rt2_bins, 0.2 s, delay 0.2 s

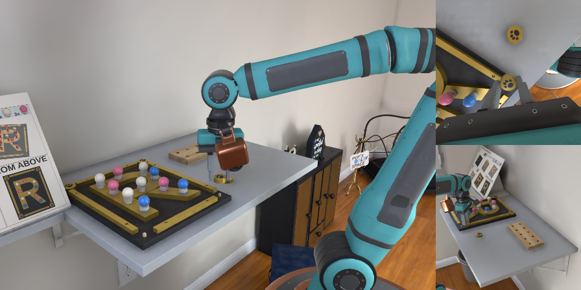R 366 141 59, 1 -1 -100, -77 -64 0, 33. Camera -68 849 437, 50 -80 -33, -85 -53 1

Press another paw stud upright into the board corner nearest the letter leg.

0 128 129 126 128 129 126 254
